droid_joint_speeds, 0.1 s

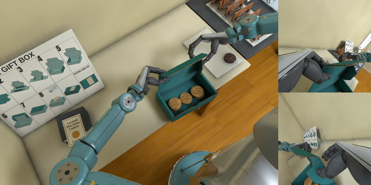R joints 103 54 -125 99 12 28 140, 481 -119 159, -36 84 -41, 92 38 -5, 37, tips 14 20 124, 21 72 126, 4 73 125. L joints 87 49 -103 107 135 -5 17, 485 32 158, -25 -88 -41, -97 25 5, 3, tips 14 -29 124, 22 -48 125, 4 -47 125. Torso joints 293. Base. Camera 162 284 900, 38 -16 -91, -50 -86 -6

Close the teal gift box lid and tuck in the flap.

[-0.01, -0.02, 0.01, -0.01, 0.01, -0.01, 0.00, 0.63, 0.000, 0.000, 0.000, 0.000, 0.000, 0.000, 0.000, 0.000, 0.000, 0.01, 0.00, -0.01, 0.00, 0.00, 0.01, 0.00, 1.00, 0.000, 0.000, 0.000, 0.000, 0.000, 0.000, 0.000, 0.000, 0.000, 0.000, 0.000, 0.000, 0.00]
